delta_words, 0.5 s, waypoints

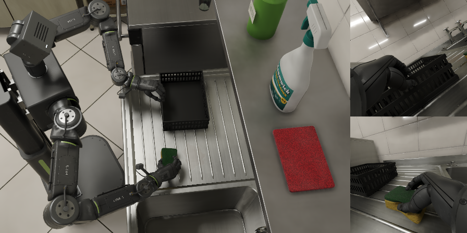R 4 1317 544, 5 61 79, 97 -20 10, 40, tips 15 11 105, 17 61 105, 3 65 106, -11 64 103, -24 60 93. L -32 1271 804, 60 74 -30, -77 64 5, 4, tips 13 -30 104, 17 -49 105, 3 -45 105, -11 -42 102, -23 -45 91. Camera 1348, 2 87 49, 100 -2 0

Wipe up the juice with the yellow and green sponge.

R down 1 tipaway 0 open 39t498482499i500524500m500520499r501522499l500523495 L right 0 tipaway 0 open 14t500509500i500491500m500491500r500490500l500491500
